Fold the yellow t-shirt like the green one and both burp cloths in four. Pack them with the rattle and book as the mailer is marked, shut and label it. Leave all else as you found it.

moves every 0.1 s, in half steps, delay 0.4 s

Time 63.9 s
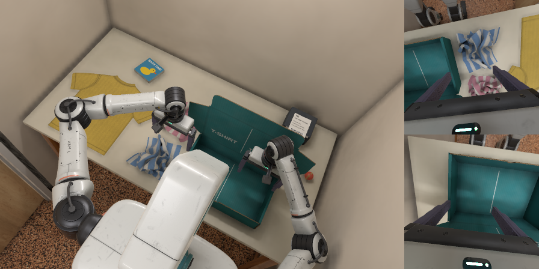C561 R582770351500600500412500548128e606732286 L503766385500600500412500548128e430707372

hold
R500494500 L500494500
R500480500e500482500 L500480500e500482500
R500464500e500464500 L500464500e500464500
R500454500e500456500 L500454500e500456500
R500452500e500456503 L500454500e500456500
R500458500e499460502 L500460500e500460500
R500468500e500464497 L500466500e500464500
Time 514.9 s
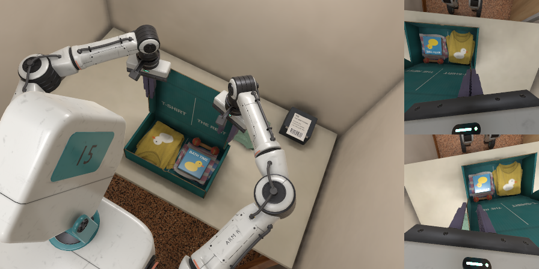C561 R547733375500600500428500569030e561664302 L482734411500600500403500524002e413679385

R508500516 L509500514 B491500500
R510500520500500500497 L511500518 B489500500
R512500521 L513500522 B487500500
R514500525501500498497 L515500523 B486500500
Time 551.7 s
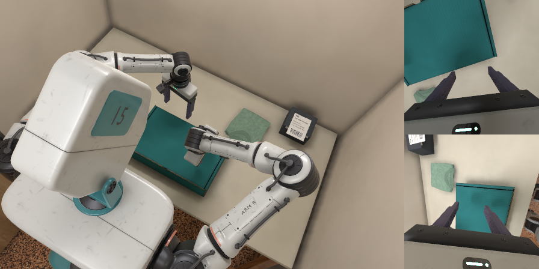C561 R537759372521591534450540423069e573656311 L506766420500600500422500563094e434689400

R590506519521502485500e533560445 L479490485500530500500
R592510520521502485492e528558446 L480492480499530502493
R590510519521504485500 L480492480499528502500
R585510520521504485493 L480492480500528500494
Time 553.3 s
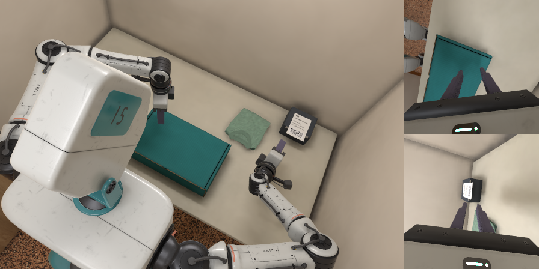C561 R609766386550542576477591466029e593695276 L491759406500600500501500600052e416684403

R527518525518492489500 L490500483499530502500
R522520524516494492500 L490502483500530500500
R516516519512496494500 L492502487500524500500
R509510514509498494500 L497500490500516500497
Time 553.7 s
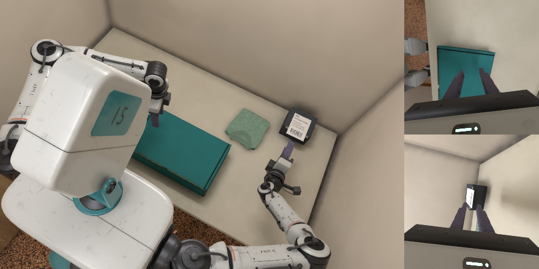C561 R621772389547524585488597479029e592705278 L488759401500600500527500596047e413684403

R504506508 L499498494500508500500
hold
hold
hold
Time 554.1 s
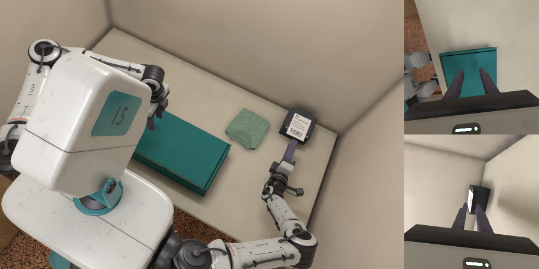C561 R625776394545512589495599490025e588713284 L486759398500600500546500589047e411685403

hold
hold
R502500507
R507502515
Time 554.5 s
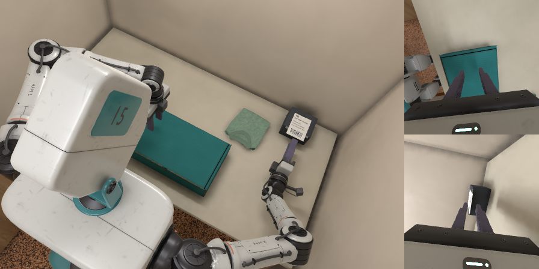C561 R625776395545510589495599491025e588714284 L486759397500600500548500588044e411685403

R511502523503500500500
R513502527503500500493
R512502531501500498500
R515502531501502498490
R512500524
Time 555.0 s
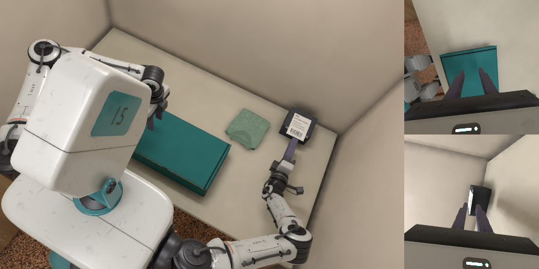C561 R626776396545510589495599491025e588714286 L486759397500600500548500588044e411685403

R508500516
R504500508
hold
hold
